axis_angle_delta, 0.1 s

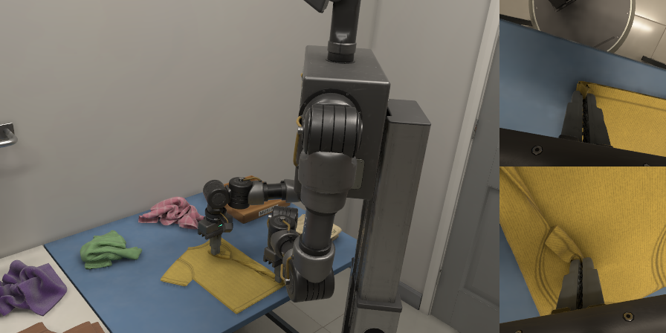R 372 -177 830, 0 1 -100, 65 76 0, 3. L 152 -78 823, 0 0 -100, 64 77 0, 4. Base. Camera 135 1158 1755, 9 -91 -41, -99 -12 4

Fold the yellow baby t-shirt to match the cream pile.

right position: 0.3 0.3 -0.5; rotation: 0.51 -0.86 0.11 0.2; gripper: 0.2
left position: 0.0 0.0 -0.1; gripper: 0.2
base: 0.0 0.0 0.0
